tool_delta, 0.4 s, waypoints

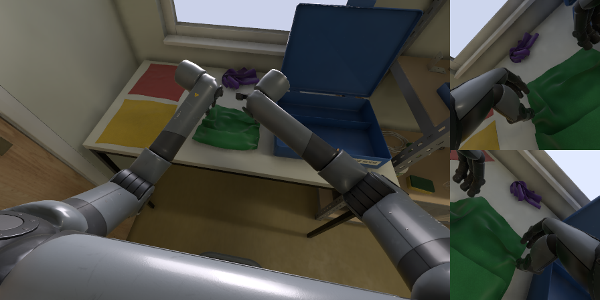R 122 538 523, -1 100 -8, 11 8 99, 34, tips 16 21 123, 26 72 125, 6 72 125, -15 72 121. L -63 539 566, -2 100 -6, -24 -7 -97, 35, tips 17 -21 124, 26 -72 125, 6 -72 124, -15 -72 121. Base. Head 10 56. Camera 1396, 0 83 56, 100 0 0

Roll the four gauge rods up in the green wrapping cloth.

R499521508512500500501t500500500i500500499m500500500r500501500 L499468506485500500500t500500500i500499500m500500500r500500500 B500500500
